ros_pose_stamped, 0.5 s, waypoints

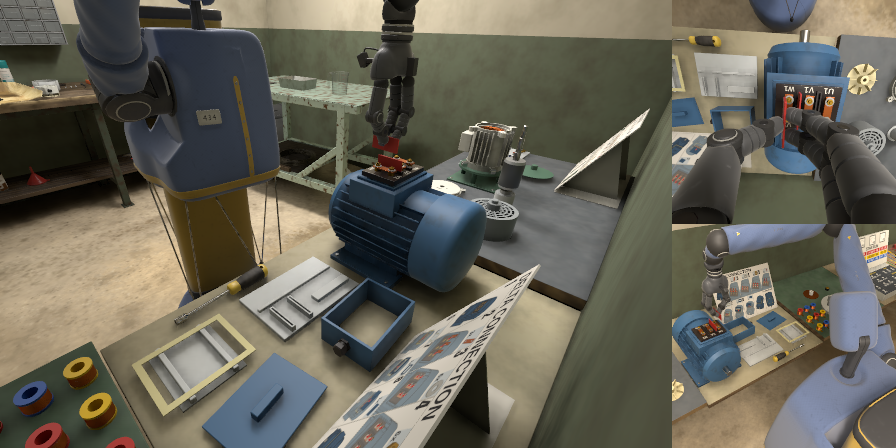R 681 133 338, 0 -1 -100, -11 99 -1, 0, tips 0 -11 176, 15 9 178, -15 10 178. Camera 1154 -418 534, -65 57 -51, 65 76 2
pose: {position: {x: 0.6811, y: 0.1331, z: 0.3382}, orientation: {x: 0.057, y: -0.998, z: 0.003, w: 0.002}}
gripper: {position: 0.0000}
thumb: {thumb_x: 0.0000, thumb_y: -0.0106, thumb_z: 0.1763}
index: {index_x: 0.0152, index_y: 0.0094, index_z: 0.1780}
middle: {middle_x: -0.0152, middle_y: 0.0099, middle_z: 0.1779}

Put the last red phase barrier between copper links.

pose: {position: {x: 0.6742, y: 0.1966, z: 0.3140}, orientation: {x: 0.061, y: -0.998, z: 0.000, w: 0.004}}
thumb: {thumb_x: 0.0000, thumb_y: 0.0022, thumb_z: 0.1706}
index: {index_x: 0.0152, index_y: -0.0013, index_z: 0.1733}
middle: {middle_x: -0.0152, middle_y: 0.0004, middle_z: 0.1741}
